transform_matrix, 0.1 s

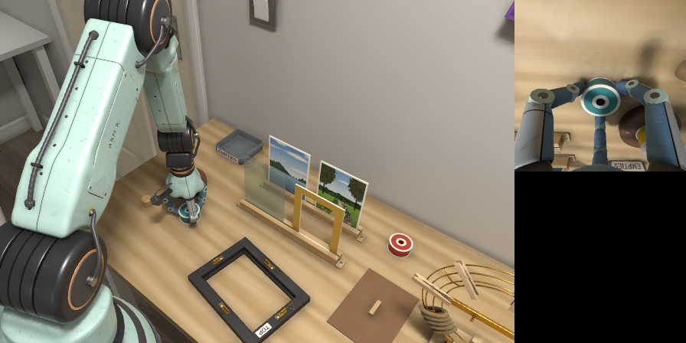R 306 278 19, 0 0 -100, 26 97 0, 48, tips 0 -32 146, 28 16 146, -28 16 146. Base. Camera 12 -429 841, 43 60 -67, 81 -59 -1
matrix: -0.966 0.258 -0.002 0.306 0.258 0.966 -0.004 0.278 0.001 -0.004 -1.000 0.019; gripper: 0.048; thumb: 0.000 -0.032 0.146; index: 0.028 0.016 0.146; middle: -0.028 0.016 0.146
base: 0.000 0.000 0.000

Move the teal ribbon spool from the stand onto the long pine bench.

matrix: -0.963 0.270 -0.002 0.306 0.270 0.963 -0.004 0.278 0.001 -0.004 -1.000 0.020; gripper: 0.051; thumb: 0.000 -0.034 0.146; index: 0.030 0.016 0.146; middle: -0.030 0.018 0.146
